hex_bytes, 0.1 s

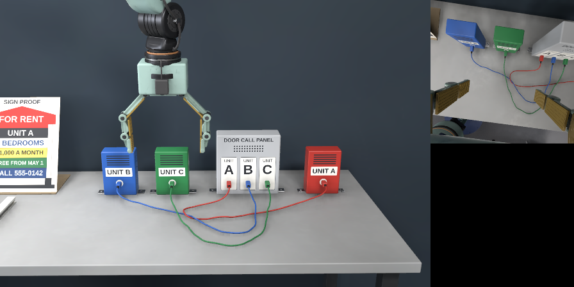R -129 393 1177, 0 100 5, 100 0 1, 176. Base. Camera 584, 0 30 95, 100 0 0

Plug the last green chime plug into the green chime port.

done
